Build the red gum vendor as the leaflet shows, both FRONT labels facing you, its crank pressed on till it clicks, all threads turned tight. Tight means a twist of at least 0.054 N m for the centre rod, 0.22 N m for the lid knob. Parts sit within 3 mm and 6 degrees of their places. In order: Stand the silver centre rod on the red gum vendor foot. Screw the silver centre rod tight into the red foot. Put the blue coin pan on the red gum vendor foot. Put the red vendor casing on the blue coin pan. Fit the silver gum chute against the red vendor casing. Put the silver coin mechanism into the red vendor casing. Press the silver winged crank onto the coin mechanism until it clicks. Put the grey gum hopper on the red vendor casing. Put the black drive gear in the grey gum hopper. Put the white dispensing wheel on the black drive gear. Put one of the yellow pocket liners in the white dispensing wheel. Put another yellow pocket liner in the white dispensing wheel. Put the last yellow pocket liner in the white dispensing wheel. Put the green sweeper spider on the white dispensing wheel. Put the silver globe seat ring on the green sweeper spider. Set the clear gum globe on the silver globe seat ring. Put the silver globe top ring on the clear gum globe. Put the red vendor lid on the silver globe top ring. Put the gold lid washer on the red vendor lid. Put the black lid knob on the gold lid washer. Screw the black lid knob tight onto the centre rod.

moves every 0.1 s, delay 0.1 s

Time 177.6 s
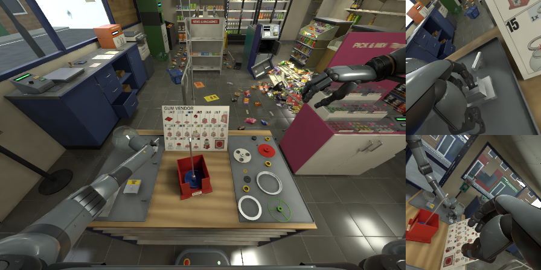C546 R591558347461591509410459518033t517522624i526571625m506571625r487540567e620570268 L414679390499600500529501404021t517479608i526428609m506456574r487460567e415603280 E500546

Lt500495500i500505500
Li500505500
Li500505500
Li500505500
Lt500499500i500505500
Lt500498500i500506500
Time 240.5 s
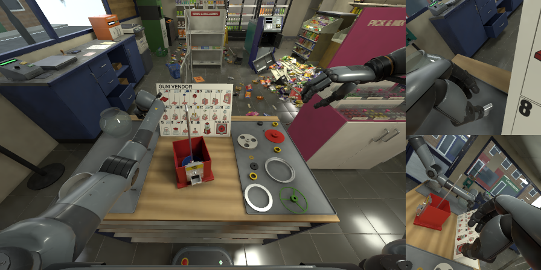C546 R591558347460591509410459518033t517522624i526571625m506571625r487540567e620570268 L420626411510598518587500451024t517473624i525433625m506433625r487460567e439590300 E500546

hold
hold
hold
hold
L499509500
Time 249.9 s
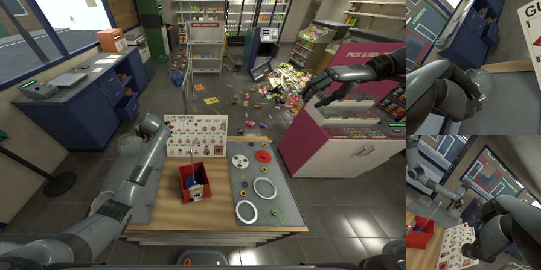C546 R591558347460591509410459518033t517522624i526571625m506571625r487540567e620570268 L423638377482598497566510426004t517463623i524443625m506443624r486457556e434614273 E500546

L506514459490511511500e488510469
L507513459490512511500
L507513460489512511500
L507514462489511511500
L507514466490511510500
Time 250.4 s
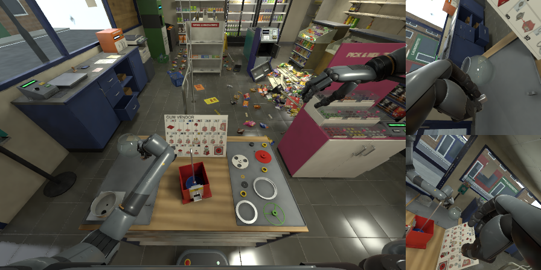C546 R591558347460591509410459518033t517522624i526571625m506571625r487540567e620570268 L426645353459590486546507411004t517463623i524443625m506443624r486457556e428620255 E500546

L508513469490512510500
L509513473489512510500
L509512477489511510500
L510512478489511510500
L510512479489512510500
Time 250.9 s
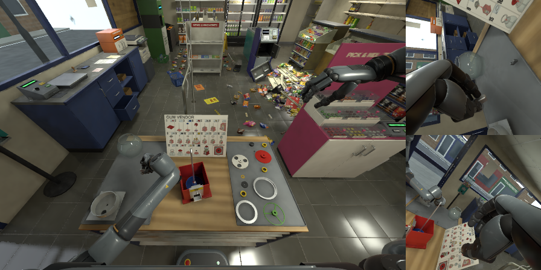C546 R591558347460591509410459518033t517522624i526571625m506571625r487540567e620570268 L430652337439577482525496403004t517463623i524443625m506443624r486457556e423621244 E500546

L510512480490512510500e491498493
L511512479490512510500
L511511481490512510500
L512511482489512510500
L512511482489511510500
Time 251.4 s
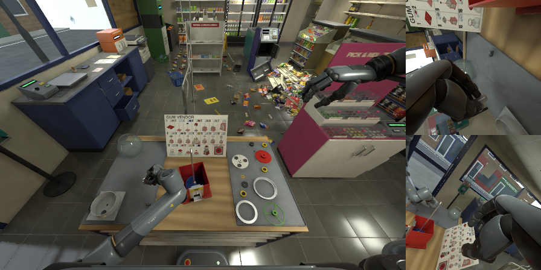C546 R591558347461591509410459518033t517522624i526571625m506571625r487540567e620570268 L435658326421559485504480402004t517463623i524443625m506443624r486457556e420620239 E500546

L512510482490511509500
L513510482490512509500
L513510482490512509500
R499500499 L513509482490512509500
L514509480490512509500
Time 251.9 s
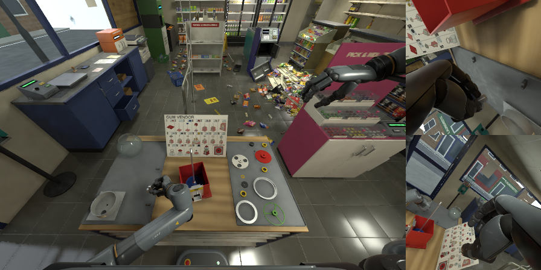C546 R591558347461591509410459518033t517522624i526571625m506571625r487540567e620570268 L442663316409541495488461409004t517463623i524443625m506443624r486457556e419620237 E500546

L515509480490512510500
L515509480490512510500
L515508481490512509500
L516508480490512509500
L517507480490512509500e503501502
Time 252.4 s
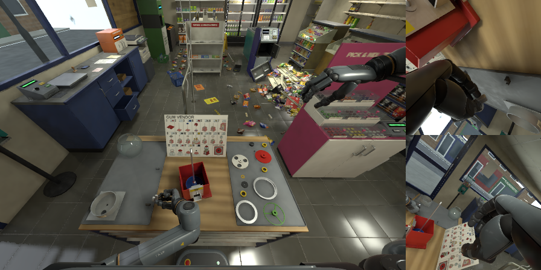C546 R591558347461591509410459518033t517522624i526571625m506571625r487540567e620570268 L450668306404524511477441423004t517463623i524443625m506443624r486457556e419620236 E500546

L517507481490512509500
L518507482490512509500
L518506482490513509500
L518505483490513509500
L518505485491512509500
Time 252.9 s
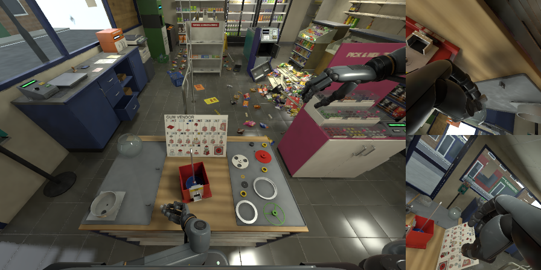C546 R591558347461591509410459518033t517522624i526571625m506571625r487540567e620570268 L460671296406510531472423442004t517463623i524443625m506443624r486457556e422621236 E500546

L519504489491512509500
L519503493491513509500
L520503497491513508500
L519503502491513508500
L520501504491513508500
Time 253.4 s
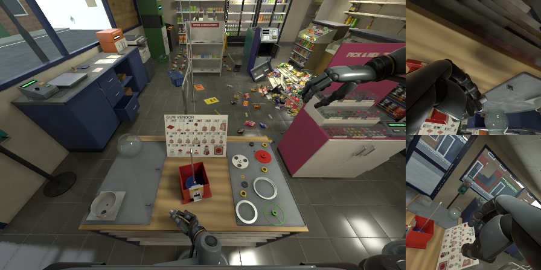C546 R591558347461591509410459518033t517522624i526571625m506571625r487540567e620570268 L471673291415502553475410463004t517463623i524443625m506443624r486457556e427623238 E500546

L520501505492513509500
L521500506492514508500
L521499507492514508500
L522498508492514508500
L522498508492514508500
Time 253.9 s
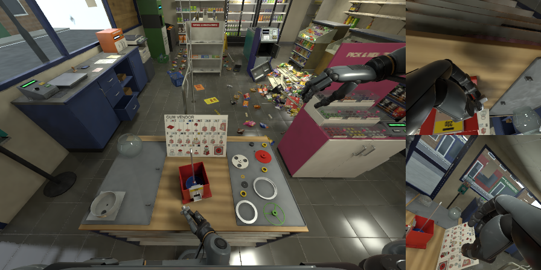C546 R591558347461591509410459518033t517522624i526571625m506571625r487540567e620570268 L483673295432499573484403484004t517463623i524443625m506443624r486457556e433624243 E500546

L521498510492514508500
L519501514493512507500
L515504517495509505500
L509507517497506503500
L505508516498504502500
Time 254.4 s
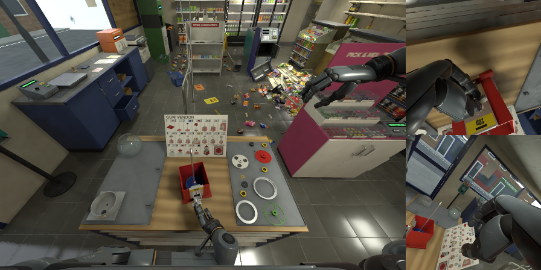C546 R591558347461591509410459518033t517522624i526571625m506571625r487540567e620570268 L494674302451501587496400500004t517463623i524443625m506443624r486457556e439623250 E500546

L501506511
L500504507
Lt505470486i498522490m500517490
hold
hold
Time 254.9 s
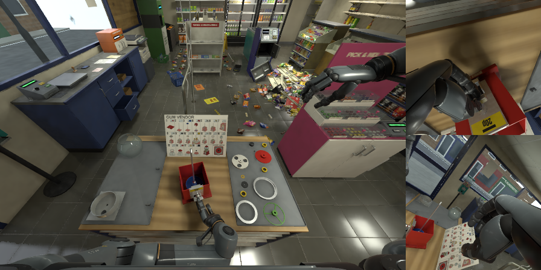C546 R591558347461591509410459518033t517522624i526571625m506571625r487540567e620570268 L496677308454502589498400501004t517463623i524443625m506443624r486457556e441623252 E500546

L499500500
L498500501500500501500
hold
hold
L500500500
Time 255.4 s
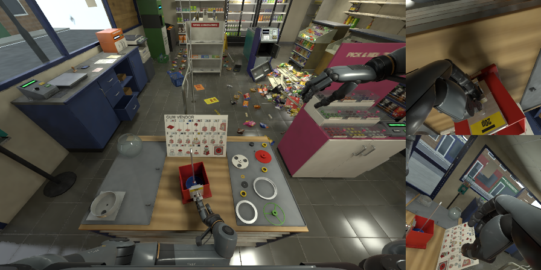C546 R591558347460591509410459518033t517522624i526571625m506571625r487540567e620570268 L495677308454502589499400501004t517464623i524444625m506444624r486457556e440623253 E500546

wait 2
L500500502500498501500
L500500504500497501500
L499500505
L498500505
L499500503
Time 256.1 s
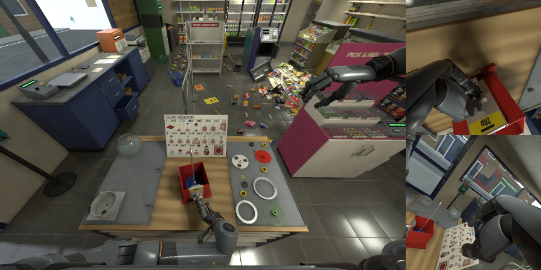C546 R591558347460591509410459518033t517522624i526571625m506571625r487540567e619570268 L495677310452501587500400501004t517464623i524444625m506444624r486457556e442623253 E500546

hold
hold
hold
L500499501
L499499503
L498500504
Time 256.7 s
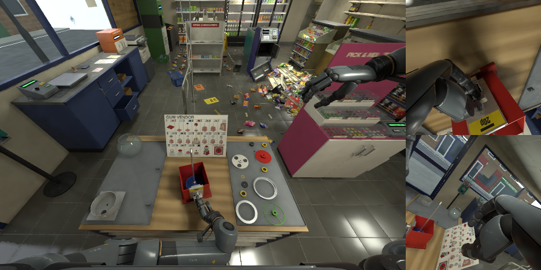C546 R591558347460591509410459518033t517522624i526571625m506571625r487540567e620570268 L495677311452501588500400501004t517464623i524444625m506444624r486457556e442623254 E500546

L498500505
L498500507500500501500
L498500509
L497499511e499498508
L496499513
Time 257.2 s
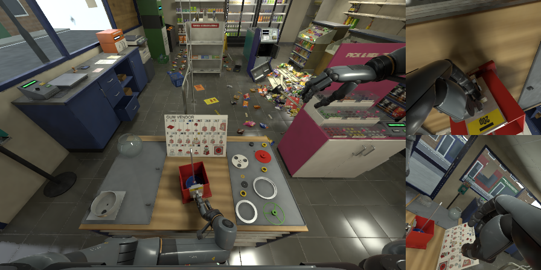C545 R591558347460591510410459518033t517522624i526571625m506571625r487540567e619570269 L494677313452501588501400502004t518464623i524444625m506444624r486457556e442623256 E500546

L496500514m500516492
Lt504467484i498519491
L497500511
L497500508
L498500505
L499500503
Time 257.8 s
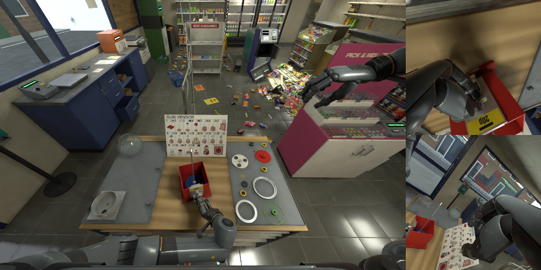C545 R591558347460591510410459518033t517522624i526571625m506571625r487540567e619570269 L494677313452501588501400502004t517464623i524443625m506444624r486457556e442622257 E500546

L500500501
L500500499
hold
hold
hold
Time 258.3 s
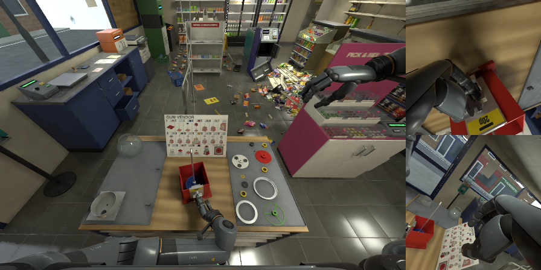C546 R591558347460591509410459518033t517522624i526571625m506571625r487540567e620570268 L495677312452501588501400501004t517464623i524443625m506444624r486457556e442622255 E500546

L500500498
L501500497
L501500497
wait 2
Lt503475489i499515494m500512493
Lt501491497i500505498m500504498
Lt500501500i500499500m500499500
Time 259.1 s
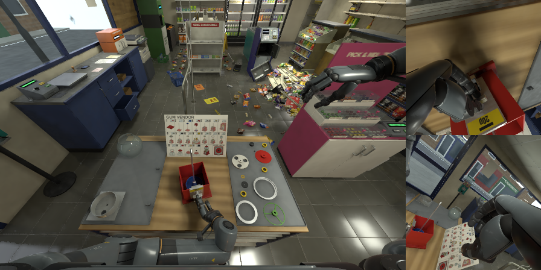C546 R591558347460591509410459518033t517522624i526571625m506571625r487540567e620570268 L495677311452501588501400501004t517464623i524443625m506444624r486457556e442622255 E500546

Lt500501500i500499500m500499500
Lt500501500i500499500m500498500
Lt500502500i500498500m500498500
Lt500505500i501493500m500494500r500501502
Lt500509500i501491499m500492500r500501505
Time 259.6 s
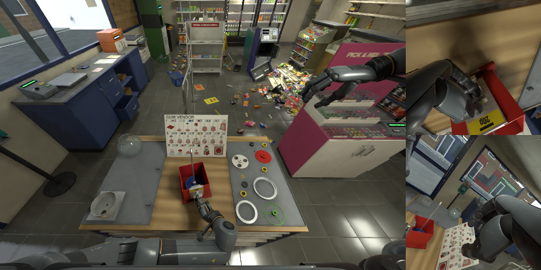C546 R591558347460591509410459518033t517522624i526571625m506571625r487540567e620570268 L495677311452501588501400501010t517467623i525440625m506440625r486457556e442622255 E500546

Lt500506500i501493499r500501505
Lr500501505
L500500499i500499500r500501505
L501500493r500501504
L503498486r500501503
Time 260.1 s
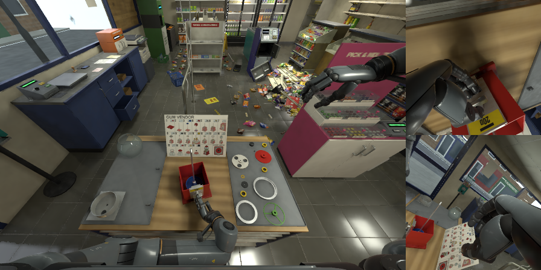C546 R591558347460591509410459518033t517522624i526571625m506571625r487540567e620570268 L495677310452501588501400501025t517474623i525432624m506433625r487459564e442622254 E500546

L505491480i500501500
L506482476r500500501
L505478479r500500501
L504479486
L502487493
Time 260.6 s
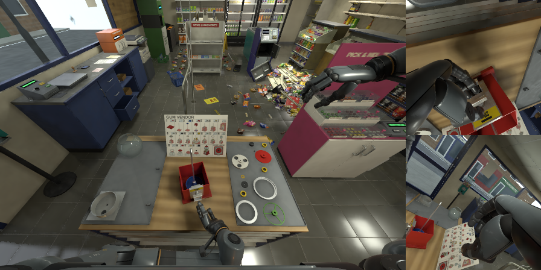C546 R591558347460591509410459518033t517522624i526571625m506571625r487540567e620570268 L498669300452501588500400502025t517474623i525433624m506433625r487460567e441623250 E500546

R500500501
hold
hold
L500499500 B499500500
B492500500
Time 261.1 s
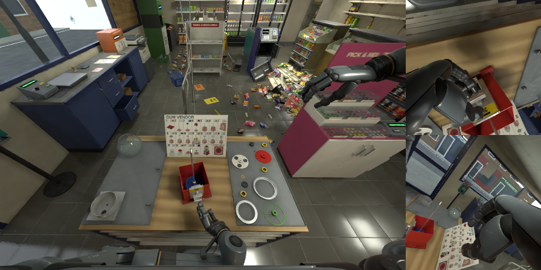C546 R591558347460591509410459518033t517522624i526571625m506571625r487540567e620570268 L498667299452501588501400501025t517474623i525433624m506433625r487460567e441623249 E500546

B480500500
B466500500
B454500499
B445500499
B441500499
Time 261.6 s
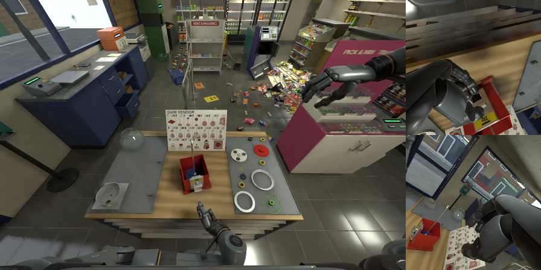C546 R591559347460591509410460518033t517522624i526571625m506571625r487540567e619570270 L498667298452501587501400502025t517474623i525433624m506433625r487460567e441623251 E500546

B442500499
B446500499
B454500499
B464500500
B477500500
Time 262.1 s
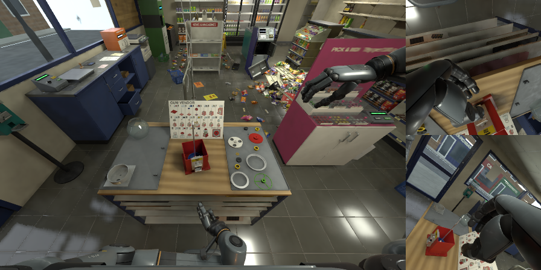C545 R591558347461591510410459518033t517522624i526571625m506571625r487540567e620570271 L498667299452501588501400501025t517474623i525433624m506433625r487460567e441624253 E500546

hold
hold
hold
hold
L500500499
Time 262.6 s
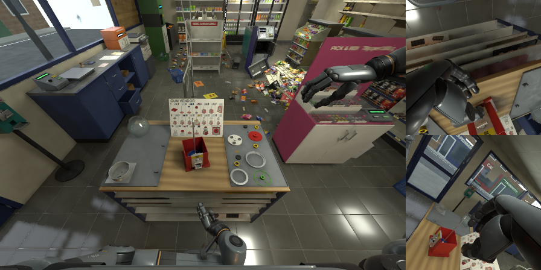C546 R591559347461591509410460518033t517522624i526571625m506571625r487540567e620570267 L498667298452501588501400502025t517474623i525433624m506433625r487460567e441623248 E500546

hold
hold
hold
hold
hold
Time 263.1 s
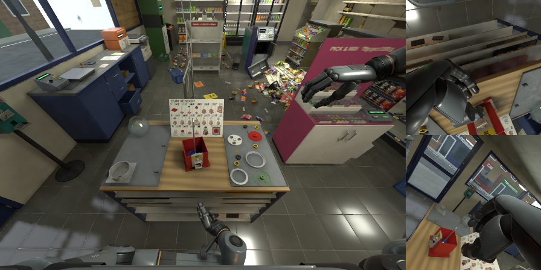C546 R591558347461591509410459518033t517522624i526571625m506571625r487540567e620570269 L498667299452501588501400501025t517474623i525433624m506433625r487460567e441624250 E500546

L497500501500499499500
L494500501501498497500i500499500m500501500
L489501503502496494500t500496500i500501500m500503499r500500499
L483501506503494491500t500499500i500501500m500501500r500501500
L478501509503493488500t500497500m500501500r500500499
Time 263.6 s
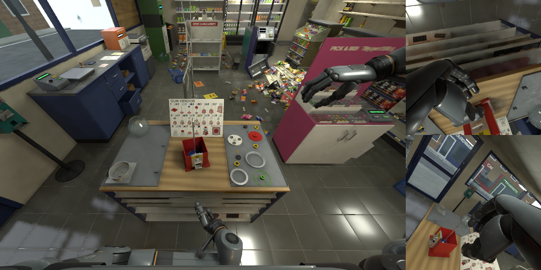C546 R591558347460591509410459518033t517522624i526571625m506571625r487540567e619570268 L494667300448503585494400499022t517472623i525433624m506435624r487460566e438623250 E500546

L475502511503492486500t500501500m500499500r500500501
L473502511504491486500m500499500
L472502510504490485500i500499500
L473501510504490485500
L473501510504491486500
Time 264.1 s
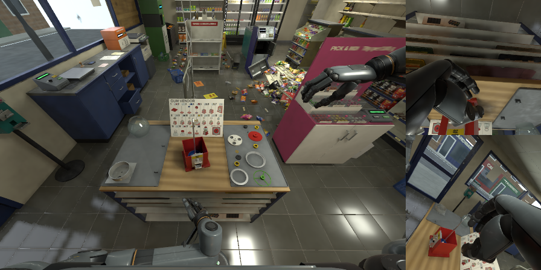C546 R591558347460591509410459518033t517522624i526571625m506571625r487540567e620570268 L480668305436514576468406490023t517473623i525434624m506434624r487460567e425621246 E500546

L473502510504491486500
L473502511504490485500
L473501511504491486500
L472501510504491486500
L473502510504491486500
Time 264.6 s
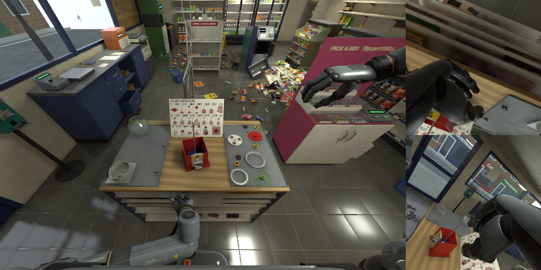C546 R591558347460591509410459518033t517522624i526571625m506571625r487540567e620570268 L464670311429527565446419475023t517473623i525433624m506434625r487460567e411616241 E500546

L473502510504491486500
L472501511504490485500
L471501510504490485500
L471502510504491486500
L472502510504491486500
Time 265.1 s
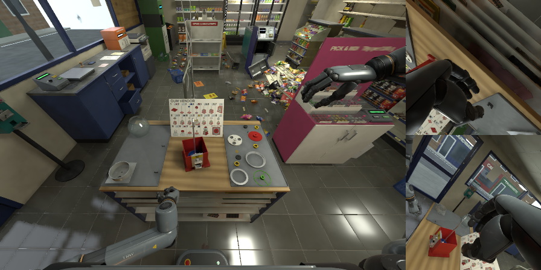C546 R591558347460591509410459518033t517522624i526571625m506571625r487540567e620570268 L449671316428543554433439458023t517473623i525433624m506434625r487460567e400609236 E500546

L472501510504491485500e482483492
L471501511504491485500
L471502511504491485500
L472502510504491486500
L471501510504490486500
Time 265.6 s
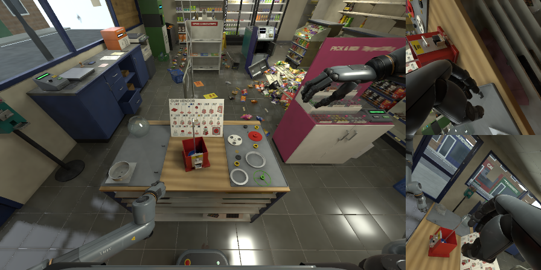C546 R591558347460591509410459518033t517522624i526571625m506571625r487540567e620570268 L434672322434560545427463442023t517473623i525433624m506434625r487460567e391601230 E500546

L470501510504490485500
L471502509504491485500
L471502509504491486500
L471502510504490486500
L470502510504490485500
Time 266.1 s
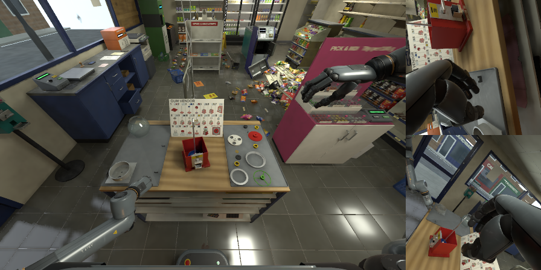C546 R591558347460591509410459518033t517522624i526571625m506571625r487540567e620570268 L418674328445574538433488427023t517473623i525433624m506434625r487460567e388596224 E500546

L471502510504491485500
L471502509504491486500
L472501509504491487500
L472502509504490486500
L471502510504490485500
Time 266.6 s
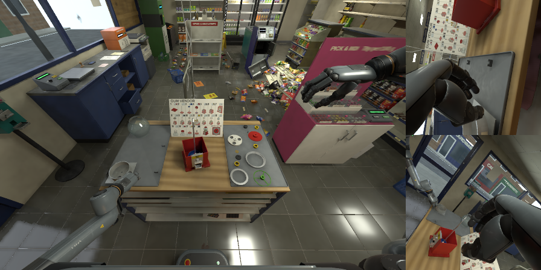C546 R591558347460591509410459518033t517522624i526571625m506571625r487540567e620570268 L402675333461585536447511416023t517473623i525433624m506434625r487460567e390597219 E500546

L471502509504491486500
L471502510504491486500
L470503510504490486500
L471502509504490486500
L471502509504490485500
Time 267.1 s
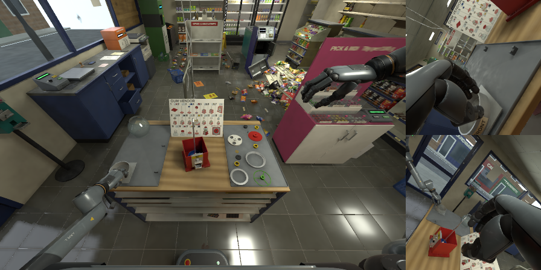C546 R591558347461591509410459518033t517522624i526571625m506571625r487540567e620570268 L387677338480591537469529410023t517473623i525433624m506434625r487460567e393601220 E500546

L472502509504490486500
L472503509504491487500
L475502508503492488500
L480502506503493490500
L486501504502495493500
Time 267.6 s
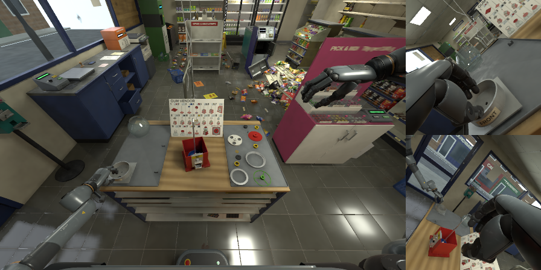C546 R591558347461591509410459518033t517522624i526571625m506571625r487540567e620570268 L373678343497591541494541409023t517473623i525433624m506434625r487460567e393602227 E500546

L492501502501497496500
L497500501
L499500500
hold
L500500500
L501502500
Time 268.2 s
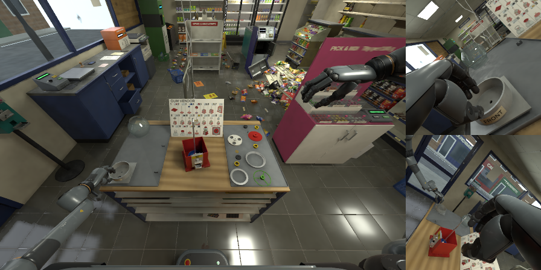C546 R591558347460591509410459518033t517522624i526571625m506571625r487540567e620570268 L369678345500591542499542409023t517473623i525433624m506434625r487460567e392602230 E500546

L502510500
L502519500
L502527500
L501529500
L501522500
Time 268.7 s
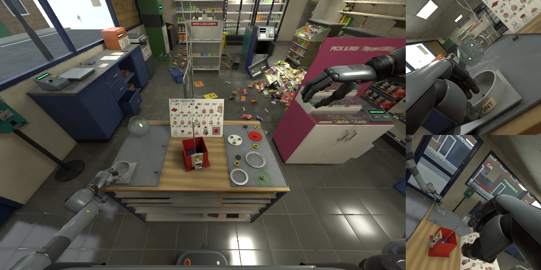C546 R591558347461591509410459518033t517522624i526571625m506571625r487540567e620570268 L370688345500591542499542409023t517473623i525433624m506434625r487460567e396606234 E500546

L501512500
L500505499
hold
hold
hold
